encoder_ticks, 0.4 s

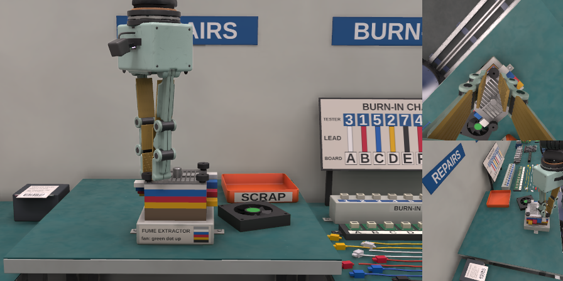R joints 23 42 107 1 31 -62, 720 -297 139, 0 0 -100, 62 -79 0, 27. Torso joints 163. Base. Camera 613 602 334, 1 -99 -17, -100 -1 0
2314,2529,3263,2055,2398,1343,27,163,0,0,2048

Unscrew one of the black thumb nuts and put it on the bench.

2303,2534,3253,2049,2404,1360,27,163,0,0,2048
